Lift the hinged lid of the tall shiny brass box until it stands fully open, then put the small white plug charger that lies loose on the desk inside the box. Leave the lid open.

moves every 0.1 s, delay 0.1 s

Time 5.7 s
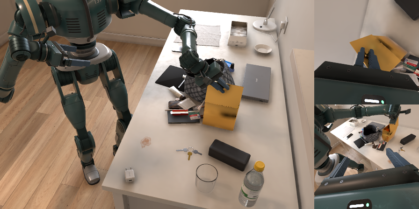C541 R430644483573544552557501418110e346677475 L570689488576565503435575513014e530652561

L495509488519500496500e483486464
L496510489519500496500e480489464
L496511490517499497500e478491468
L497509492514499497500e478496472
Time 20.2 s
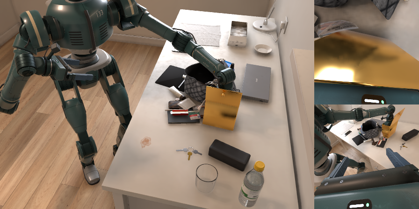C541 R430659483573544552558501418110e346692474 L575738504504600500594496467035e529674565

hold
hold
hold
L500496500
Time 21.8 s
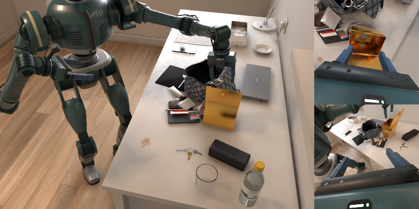C541 R430659483573544552558501418110e346692474 L567687510520597487592477469076e538661584

L476483518495500494500
L484490512
L493496506
L498499502
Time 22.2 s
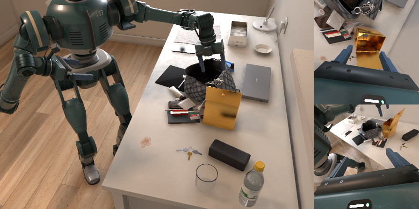C541 R430659483573544552558501418110e346692474 L560682515525595483591470470080e539661592

hold
hold
hold
hold
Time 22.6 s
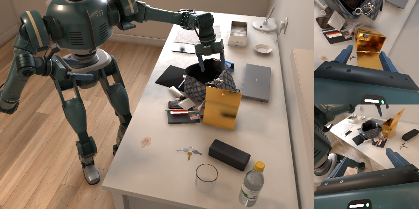C541 R430659483573544552558501418110e346692474 L560682515525595483591471470080e539661593

hold
hold
hold
hold
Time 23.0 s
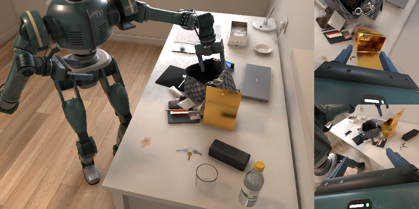C541 R430659483573544552558501418110e346692474 L560682515525595483591471470080e539661593

done
